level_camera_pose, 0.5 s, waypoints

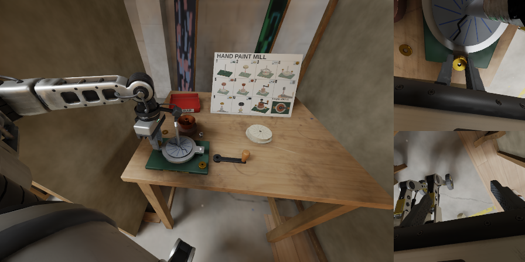R 441 259 -35, 0 100 0, 91 0 -42, 110. L -142 351 323, 0 100 0, -18 0 -98, 23. Base. Head 25 42. Camera 414, 0 67 74, 100 0 0
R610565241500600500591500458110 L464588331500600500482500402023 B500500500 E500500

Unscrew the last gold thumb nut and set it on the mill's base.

L464588331500600500580500440011
